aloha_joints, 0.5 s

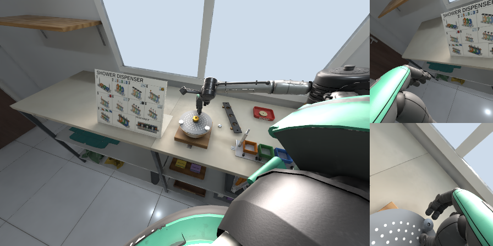R joints 81 77 -97 110 43 -64 82, 481 -394 110, 0 0 -100, 83 -56 0, 34, tips 15 21 124, 24 70 125, 6 70 125, -10 41 62, -22 40 56. L joints 91 66 -54 132 80 -100 60, 380 196 391, 0 0 -100, -100 0 0, 96, tips 15 12 123, 21 -106 124, 4 -106 125, -13 -107 122, -28 -104 102. Torso joints 354. Base. Head -32 45. Camera 82 -43 553, 58 -37 -73, -53 -85 2
[1.587, 1.156, -0.941, 2.307, 1.391, -1.745, 1.055, 1.00, 0.015, 0.012, 0.123, 0.021, -0.106, 0.124, 0.004, -0.106, 0.125, -0.013, -0.107, 0.122, -0.028, -0.104, 0.102, 1.413, 1.351, -1.691, 1.921, 0.759, -1.124, 1.430, 0.35, 0.015, 0.021, 0.124, 0.024, 0.070, 0.125, 0.006, 0.070, 0.125, -0.010, 0.041, 0.062, -0.022, 0.040, 0.056, 0.354, 0.000, 0.000, 0.000, -0.557, 0.785]

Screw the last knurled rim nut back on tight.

[1.587, 1.157, -0.942, 2.308, 1.391, -1.744, 1.054, 1.00, 0.015, 0.012, 0.123, 0.021, -0.106, 0.124, 0.004, -0.106, 0.125, -0.013, -0.107, 0.122, -0.028, -0.104, 0.102, 1.397, 1.460, -1.680, 1.888, 0.985, -0.765, 0.804, 0.34, 0.015, 0.023, 0.124, 0.024, 0.071, 0.125, 0.006, 0.070, 0.125, -0.010, 0.041, 0.065, -0.022, 0.040, 0.059, 0.354, 0.000, 0.000, 0.000, -0.557, 0.784]
